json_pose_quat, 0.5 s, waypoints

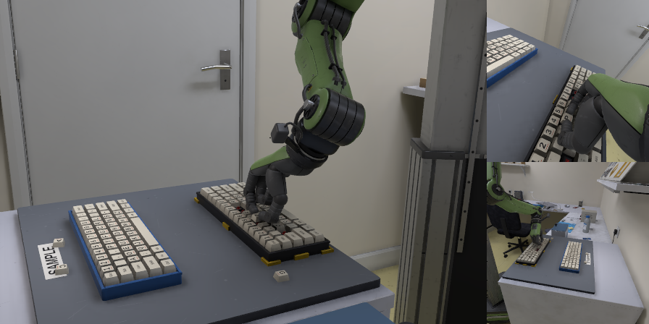R 140 -434 39, 12 -22 -97, -85 -52 1, 5, tips 18 31 106, 18 58 108, 7 44 68, -10 42 61. Base. Camera 934 -390 364, -96 -8 -28, -9 100 1
{"arm": {"position": [0.140, -0.434, 0.039], "rotation": [0.065, 0.866, -0.484, 0.107], "gripper": 0.005, "thumb": [0.018, 0.031, 0.106], "index": [0.018, 0.058, 0.108], "middle": [0.007, 0.044, 0.068], "ring": [-0.010, 0.042, 0.061]}, "base": [0.000, 0.000, 0.000]}

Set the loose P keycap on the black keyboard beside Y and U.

{"arm": {"position": [0.139, -0.434, 0.036], "rotation": [0.064, 0.865, -0.485, 0.108], "gripper": 0.003, "thumb": [0.017, 0.032, 0.106], "index": [0.018, 0.055, 0.106], "ring": [-0.010, 0.042, 0.060]}}
